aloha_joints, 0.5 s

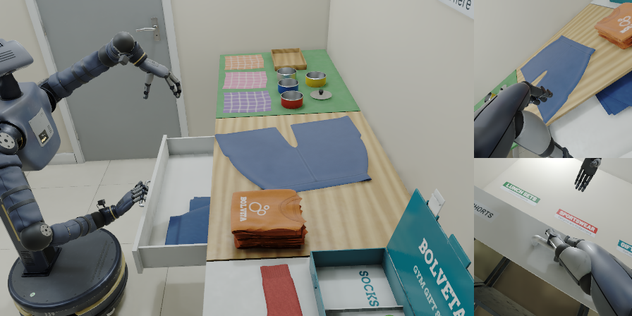R joints 34 40 -94 97 -86 -67 131, 502 -79 -3, 86 34 -39, 36 13 92, 0, tips 64 96 80, 23 80 105, 5 84 111, -13 78 106, -32 68 91. L joints 115 7 -78 65 -105 94 -123, 611 -20 435, 0 0 -100, -100 0 0, 96, tips 15 12 123, 21 -106 124, 4 -106 125, -13 -107 122, -28 -104 102. Torso joints 552. Base. Camera 918 -1390 1052, -3 83 -55, 100 0 -5
[2.007, 0.114, -1.367, 1.134, -1.835, 1.642, -2.152, 1.00, 0.015, 0.012, 0.123, 0.021, -0.106, 0.124, 0.004, -0.106, 0.125, -0.013, -0.107, 0.122, -0.028, -0.104, 0.102, 0.593, 0.699, -1.639, 1.701, -1.509, -1.165, 2.289, 0.00, 0.064, 0.096, 0.080, 0.023, 0.080, 0.105, 0.005, 0.084, 0.111, -0.013, 0.078, 0.106, -0.032, 0.068, 0.091, 0.552, 0.000, 0.000, 0.000]

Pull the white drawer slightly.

[2.008, 0.114, -1.367, 1.135, -1.835, 1.643, -2.151, 1.00, 0.015, 0.012, 0.123, 0.021, -0.106, 0.124, 0.004, -0.106, 0.125, -0.013, -0.107, 0.122, -0.028, -0.104, 0.102, 0.558, 0.702, -1.650, 1.719, -1.539, -1.203, 2.276, 0.00, 0.064, 0.096, 0.080, 0.024, 0.078, 0.104, 0.004, 0.085, 0.112, -0.013, 0.078, 0.106, -0.031, 0.066, 0.090, 0.552, 0.000, 0.000, 0.000]
